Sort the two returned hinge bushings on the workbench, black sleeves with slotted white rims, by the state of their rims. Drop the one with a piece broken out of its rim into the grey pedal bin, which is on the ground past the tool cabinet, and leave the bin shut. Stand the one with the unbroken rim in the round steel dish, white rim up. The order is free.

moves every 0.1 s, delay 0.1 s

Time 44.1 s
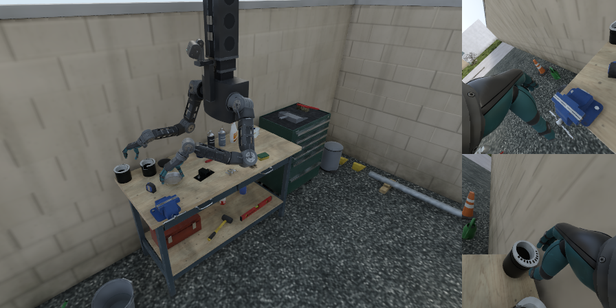C531 R317746656476597501403476497056t515513625i521584626m504585625r488587622e412714726 L419714554500600501593500537096t515512623i521394624m504394625r487393622e525697577

R479512488499509504500e480489481 L517500489500504500500
R489506493500505502500e489493490 L509500494
hold
hold
hold
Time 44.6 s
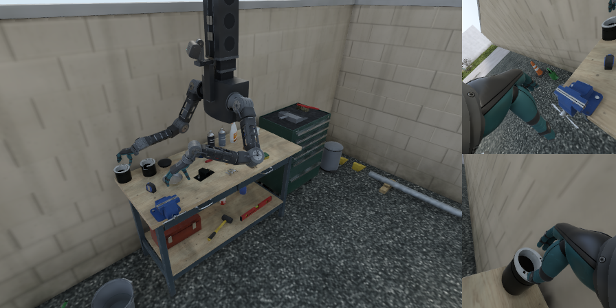C531 R308751650471596504405470511063t515508624i521586626m504586625r488587622e403709717 L427714549500600500595500531096t515512623i521394624m504394625r487393622e533694576

hold
R501511501
R501522502
R502532502
R502533501e498499500
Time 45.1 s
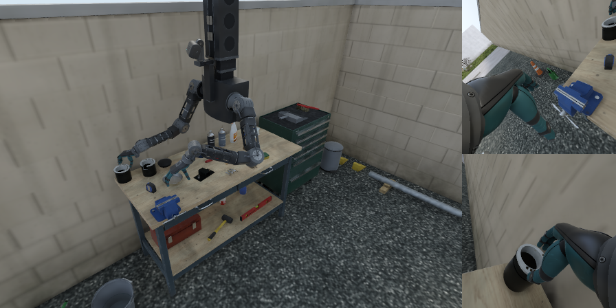C531 R308757651471596504405471511063t515508624i521586626m504586625r488587622e404710717 L427714549500600500595500531096t515512623i521394624m504394625r487393622e533694576

R501532500e493496502
R500527501t500505500i500496500m500495500r500495500e493496499
R500522500
R500518499t500505500m500495500r500495500 L500500500
R500510499t500499500i500500499m500500501r500497500
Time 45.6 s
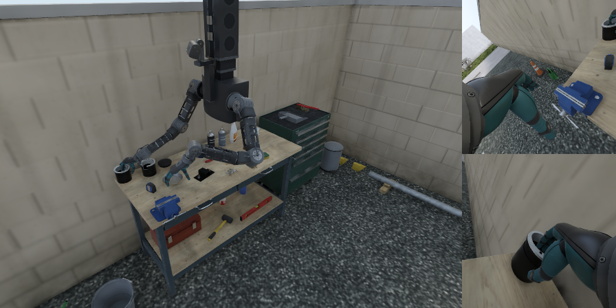C531 R309771651471596504405471511055t515512624i521583626m504582625r488583622e402708716 L427714549500600500595500531096t515512623i521394624m504394625r487393622e533694576

R500504500t500507500i500496500m500498500
Rt500502500i500497500
Rt500508499i500496500m500497499r500495500
Rt500503500i500495500m500495500
Rt499504500i500495500r500495500
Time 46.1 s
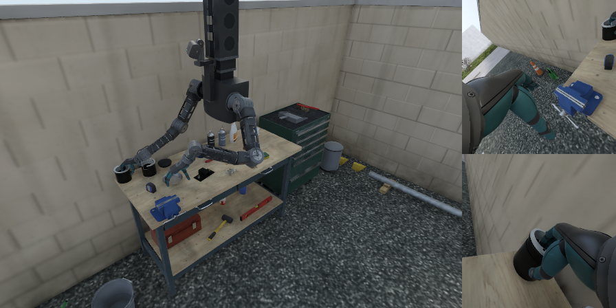C531 R309773651471596504405471511045t516518624i521578625m504579625r488578622e402708715 L427714549500600500595500531096t515512623i521394624m504394625r487393622e533694576

Rt499503500i500495500m500496500r500495500
Rt500504500i500495500m500495500r500495500
Ri500495500m500495500r500495500
Rt500503500i500495500m500495500r500499500
Rt500504500i500495500m500495500
